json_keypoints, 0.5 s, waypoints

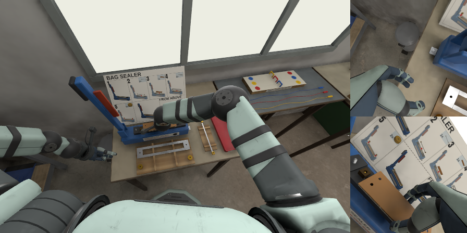R 494 117 100, 1 1 -100, 97 26 1, 47, tips 13 6 105, 20 66 106, 5 66 105, -8 35 51. L 316 317 93, 10 -76 -64, -11 -65 75, 39, tips 13 -13 104, 20 -65 105, 5 -65 105, -8 -34 56. Base. Head 4 57. Camera 124 8 754, 54 4 -84, 7 -100 0
{"right": {"points": [492.3, 115.0, 219.5, 461.3, 107.8, 99.1, 526.0, 125.3, 100.0], "thumb": [12.9, 6.2, 104.8], "index": [20.0, 66.0, 105.7], "middle": [5.5, 65.7, 105.3], "ring": [-8.2, 34.9, 51.0]}, "left": {"points": [303.3, 408.1, 170.6, 312.4, 297.7, 115.8, 319.1, 336.4, 71.2], "thumb": [12.8, -13.3, 104.4], "index": [20.0, -65.4, 105.4], "middle": [5.3, -65.3, 105.1], "ring": [-8.5, -33.8, 55.5]}, "base": [0.0, 0.0, 0.000], "head": [0.069, 0.994]}

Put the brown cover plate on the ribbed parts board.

{"right": {"points": [358.0, 72.8, 217.5, 332.5, 71.2, 97.3, 383.1, 84.9, 97.8], "thumb": [13.0, 10.1, 104.8], "index": [19.9, 64.1, 105.6], "middle": [5.4, 63.1, 104.7], "ring": [-8.1, 34.5, 51.3]}, "left": {"points": [303.3, 408.2, 170.6, 312.4, 297.7, 115.9, 319.1, 336.6, 71.0], "thumb": [12.9, -13.2, 104.3], "index": [19.7, -65.2, 105.1], "middle": [5.3, -64.8, 104.9], "ring": [-8.5, -33.8, 55.6]}}
